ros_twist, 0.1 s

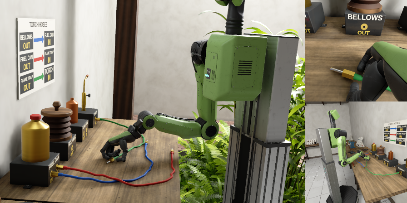R 452 -158 -3, 29 41 -87, 80 -60 -2, 17, tips 17 25 107, 17 69 107, 6 44 75, -10 40 66. Base. Camera 797 1241 558, -33 -92 -21, -94 33 6

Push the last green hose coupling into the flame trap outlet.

twist: {linear: {x: 0.000, y: 0.000, z: 0.000}, angular: {x: 0.00, y: 0.00, z: 0.00}}
gripper: {position: 0.016}
thumb: {thumb_x: 0.000, thumb_y: 0.016, thumb_z: 0.000}
index: {index_x: 0.001, index_y: -0.016, index_z: 0.004}
middle: {middle_x: 0.000, middle_y: 0.000, middle_z: 0.000}
ring: {ring_x: 0.000, ring_y: 0.000, ring_z: 0.000}
cmd_vel: {linear: {x: 0.000, y: 0.000}, angular: {z: 0.00}}
